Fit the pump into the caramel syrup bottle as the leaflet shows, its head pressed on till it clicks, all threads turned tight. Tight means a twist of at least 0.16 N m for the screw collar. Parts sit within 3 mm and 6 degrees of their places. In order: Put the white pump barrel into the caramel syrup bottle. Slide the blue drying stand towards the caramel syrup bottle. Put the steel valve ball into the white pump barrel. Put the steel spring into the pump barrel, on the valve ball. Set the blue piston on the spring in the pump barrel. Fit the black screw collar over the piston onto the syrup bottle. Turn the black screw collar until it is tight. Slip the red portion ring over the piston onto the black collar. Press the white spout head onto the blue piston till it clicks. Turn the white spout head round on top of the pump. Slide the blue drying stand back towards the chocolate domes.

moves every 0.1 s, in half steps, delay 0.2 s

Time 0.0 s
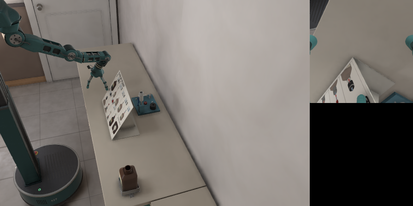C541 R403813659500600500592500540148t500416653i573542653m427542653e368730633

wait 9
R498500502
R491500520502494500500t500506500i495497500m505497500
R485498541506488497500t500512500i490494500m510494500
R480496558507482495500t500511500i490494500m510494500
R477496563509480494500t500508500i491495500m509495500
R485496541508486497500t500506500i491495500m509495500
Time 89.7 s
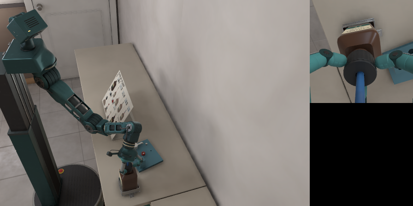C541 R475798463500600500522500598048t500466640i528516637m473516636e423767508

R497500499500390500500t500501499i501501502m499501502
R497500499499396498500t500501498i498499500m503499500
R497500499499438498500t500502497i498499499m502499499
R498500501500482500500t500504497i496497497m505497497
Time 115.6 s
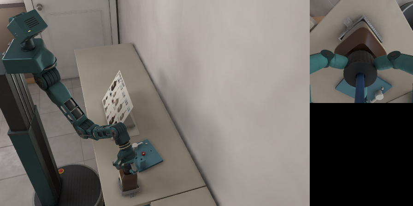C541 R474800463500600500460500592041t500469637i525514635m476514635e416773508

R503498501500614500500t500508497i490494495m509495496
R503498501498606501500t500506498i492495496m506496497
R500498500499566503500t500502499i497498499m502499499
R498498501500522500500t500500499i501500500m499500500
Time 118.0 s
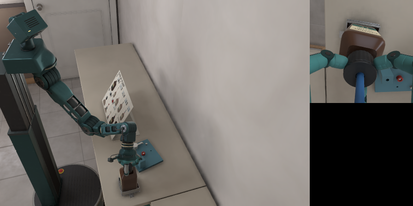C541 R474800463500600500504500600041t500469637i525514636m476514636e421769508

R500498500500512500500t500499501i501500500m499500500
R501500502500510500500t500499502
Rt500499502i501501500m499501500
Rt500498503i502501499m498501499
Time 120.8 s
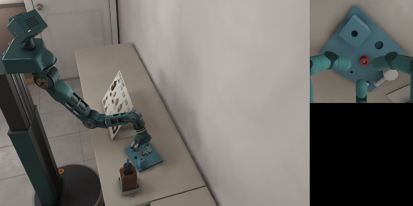C541 R493824513500600500427500569035t500474636i522513637m477513636e416779531

R502518517
hold
hold
hold
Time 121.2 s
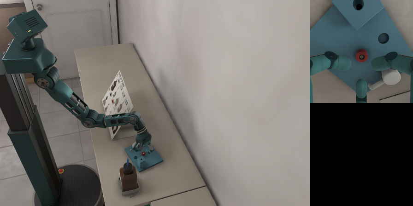C541 R493828517500600500421500562035t500474636i522513637m477513636e414780533

hold
hold
R502498499
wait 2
R500500500500498500500
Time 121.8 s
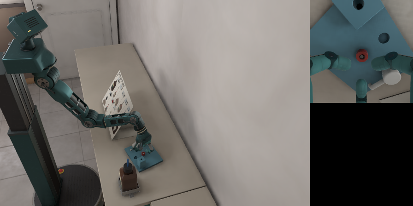C541 R494828517500600501421500562035t500474636i522513637m477513636e414780532

hold
R498504501
R497520499
R496538500498500501500
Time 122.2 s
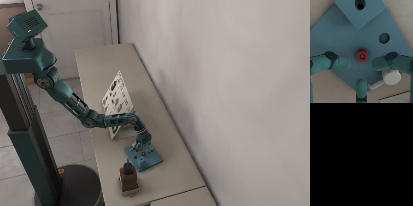C541 R493828517500600501421500561035t500474636i522513637m477513636e414780532

R496546500
R498544501
R500532500
R500520500
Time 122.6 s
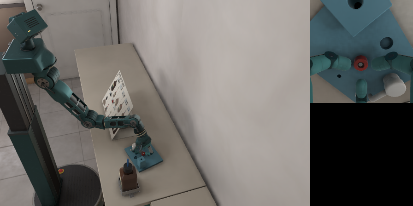C541 R493837517500600500421500561035t500474636i522513637m477513636e413781533

hold
hold
hold
Rt500505500i496497500m504498500
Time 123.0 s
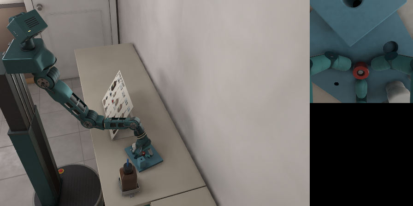C541 R493840517500600500421500561035t500474636i522513637m477513636e413781533

hold
Rt500504500i495497500m504498500
Rt500503500i495497500m504498500
Rt500503500i496497500m504498500
Rt500503500i495497500m504498500
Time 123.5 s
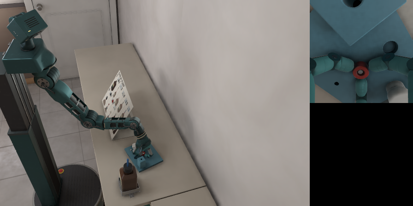C541 R493840517500600500421500561025t500479636i518510637m481511636e413781533

Rt500499500i499500500m501500500
Rt500501498i497498497m502499498
Rt500503497i495497495m505497496
Rt500505497i493496495m507496495
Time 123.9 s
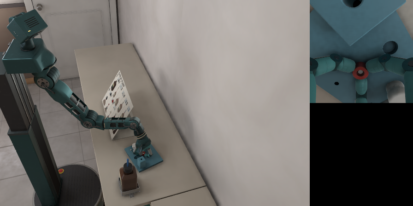C541 R493839517500600500421500561021t500480636i515508637m483510637e413781533

Rt500504498m506496496
Ri494497497
hold
hold
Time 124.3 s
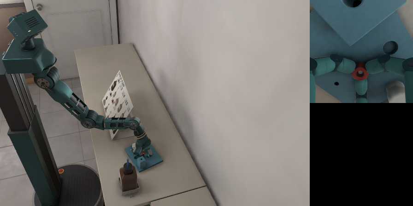C541 R493840517500600500421500561019t500481635i514508636m484509635e413781533

R499472498
R497442495500502500500
R493420477500506500500
R487410460500508500500
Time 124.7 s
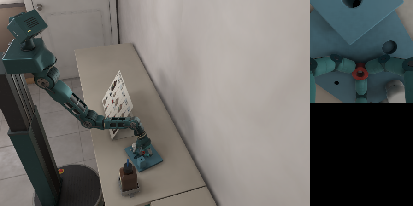C541 R493834516500600500421500562019t500481635i514508636m484509635e413781532

R484404450500508500500
R483404448500508500500
R483406448501508502500
R483408448499508503500
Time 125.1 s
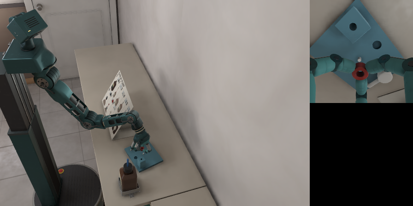C541 R490816508501600500425501566019t500481635i514508636m484509635e415779528

R483406448498508501500
R483406448500508500500
R483406448501508502500
R481412444501510502500
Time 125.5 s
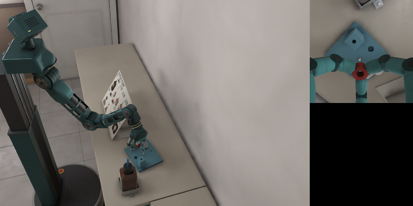C541 R486793495501600500429501571019t500481635i514508636m484509635e421774522

R477432431500514500500
R473456418498516501500
R472478416499516503500
R475494423501514502500
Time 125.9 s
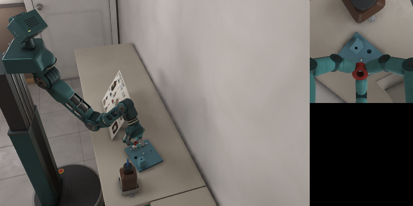C541 R482779483501600500435501576019t500481635i514508636m484509635e425767512

R481500438500512500500
R486500458
R494500479499504498500i495496496m505496497
hold
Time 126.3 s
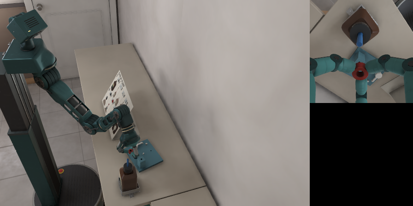C541 R477778468500600500443500582019t500481635i514508636m484509635e424764505

R500500500498500501500
hold
Ri495496496m505496497
R499502498i495496496m505496497
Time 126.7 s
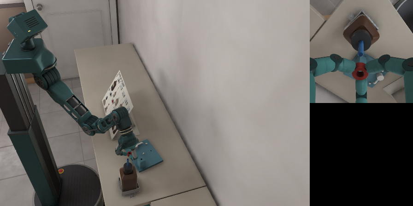C541 R476777466500600499444500583019t500481635i514508636m484509635e423764505

R492508484i495496496m505496497
R484514472i495496496m505496497
R487514478i495496496m505496497
R496510491i495496497m505495497
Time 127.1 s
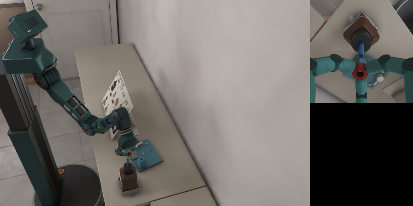C541 R474779463500600499444500583019t500481635i514508636m484509635e422765503

R500510500i495496497m505495497
R501516502i495496497m505495497
R501528502i495496496m505495497
R500538500i495496496m505495497
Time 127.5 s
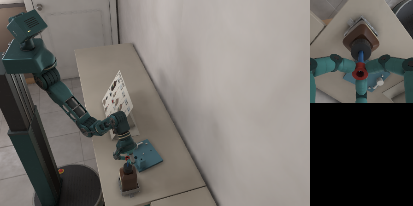C541 R474781462500600500444500583019t500481635i514508636m484509635e421767503

R498546501i495496496m505495497
R498546501i495496496m505495496
R500538500i495496496m505495496
R500528500i495496496m505495496
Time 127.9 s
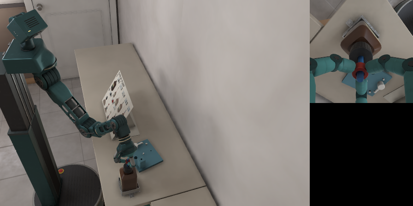C541 R474791462500600500443500583019t500481635i514508636m484509636e417771505

Ri495496497m504495497
R500504500i495496497m504495497
Ri495496497m504495497
Ri495495496m504495497
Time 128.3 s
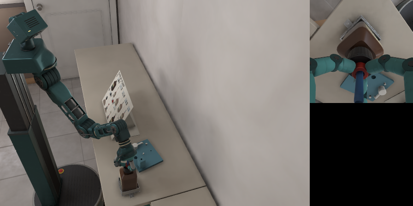C541 R474795462500600500444500583019t500481635i514508636m484509635e416772506

Rt500503499i496497498m503496498
R500500500500504500500t500501499i499499499m501499499
R500500500500506500500t500499500i501500500m499500500
hold
Rt500498500i501501500m499501500
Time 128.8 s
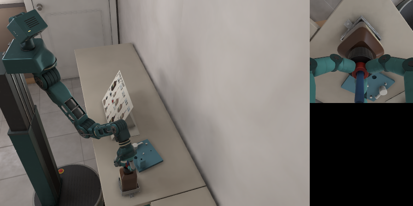C541 R474795462500600499445500584021t500480636i515508636m483510636e416772506

Rt500497500i502501500m498501500
Rt500494500i507504500m495503500
Rt500496500i507504500
hold
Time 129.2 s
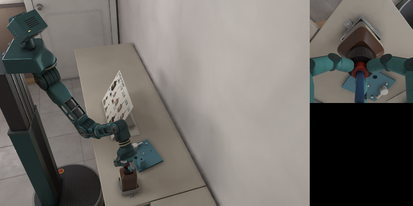C541 R474795462500600499446500584027t500476636i518510636m481511636e416772506

R500494500
R500468500t500494500i506503500m494503500
R500440500t500493501
R499416503500502500500t500495501
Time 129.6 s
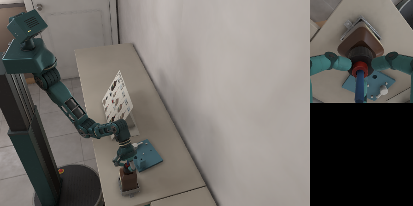C541 R474792462500600499446500584037t500473636i524514636m477513636e417771506

R500408509500504500500
R503436537500500500500
R505474564500496500500
R507520577501494502500
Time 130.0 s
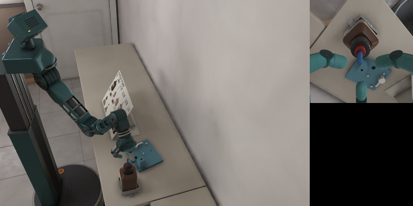C541 R474775465501600499447501585047t500468637i528516636m473516636e423764504

R506554580501494502500
R505568578501492502500
R506570575502492499500
R506570575502492499500
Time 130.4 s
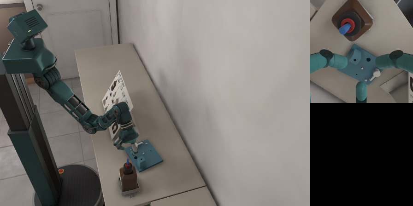C541 R475784482500600499442500582047t500468637i528516636m472516636e421772515

R506570575500492500500
R507570577500492500500
R507570577500492500500
R506570575500490500500
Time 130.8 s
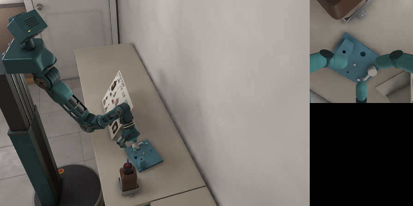C541 R477799498500600499438500578047t500468637i528516636m472516636e413780525

R504570576500490500500
R504570576502490499500
R505568573502490499500
R506560566500492500500
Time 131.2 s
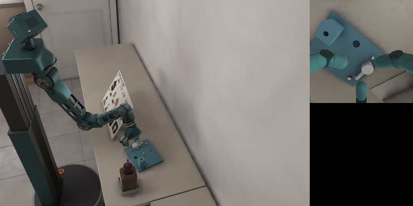C541 R478815515500600499432500573047t500468637i528516636m472516636e406785533

R504554558500494500500
R504540545
R503530532
R502514517
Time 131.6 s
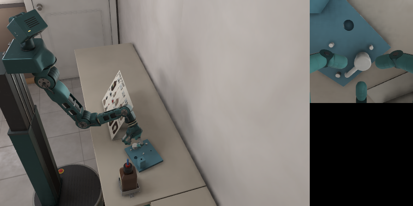C541 R479827528500600499429500570047t500468637i528516636m472516636e403786538

R498504505
hold
R500500500
R502502499
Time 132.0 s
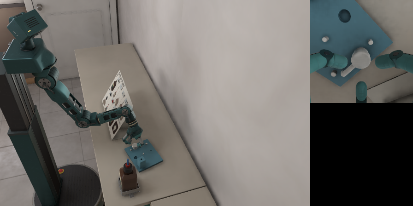C541 R479828530500600499429500570047t500468637i528516636m472516636e403787538

R502514499
R502528499
R499536498
R499534498
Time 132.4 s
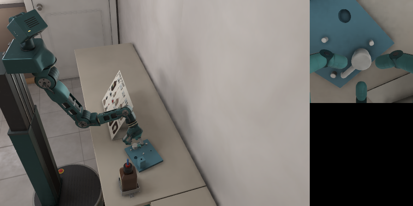C541 R479831530500600500429500570047t500468637i528516636m472516636e402787538

R500524500
R500514500
hold
R500502500
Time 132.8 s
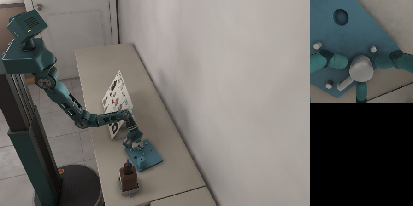C541 R479837530500600500429500570047t500468637i528516636m472516636e401787538

Rt500502500i498499500m502499500
Rt500504500i496498500m504498500
Rt500504500i496498500
Rt500505500i496498500m504498501
Rt500505500i496498500m504498500
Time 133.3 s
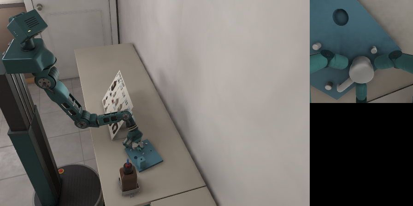C541 R479837530500600500429500570042t500471637i525515636m475515636e401787538

Rt500504500i496498500m504498500
Rt500503500i496498500m504497500
Rt500499500i499500500m501500500
Rt500500498i497498498m503498498
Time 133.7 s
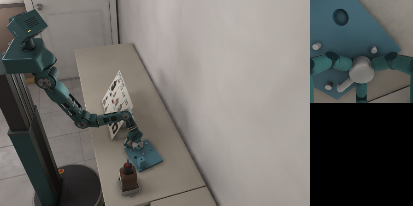C541 R479837530500600500429500570032t500476637i521512637m479512637e401787538

Rt500503497i494497496m506497496
Rt500504497i493496495m507496495
Ri494496496m506496496
hold
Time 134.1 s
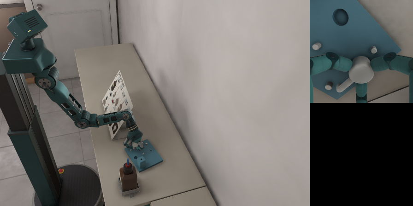C541 R479837530500600500429500570030t500476635i520512636m480512636e401787538

Rt500503499i495497497
hold
R500494500t500505498i492495496m508495496
R499472498t500512494i484490489m516490489
R501446493500502500500t500518488i476486479m524486479
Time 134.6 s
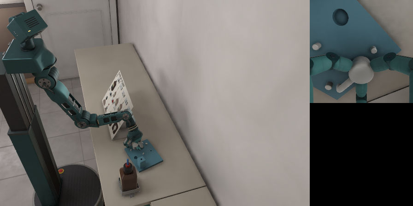C541 R479837530500600500429500570030t500476635i520512635m480512635e401787538

R501428475500510500500t500519487i475485478m525485478
R500416455500518500500t500518488i476485479
R498414443500522500500
R499414440501522502500
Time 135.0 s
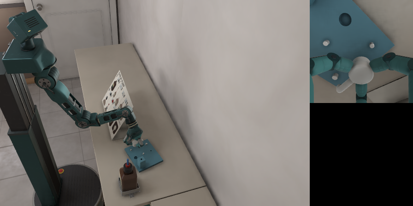C541 R479825526500600500432501574028t500478635i519511635m480511635e405785537

R501416439501524502500
R501416439500524500500
R499416440498524501500
R499416440498524501500
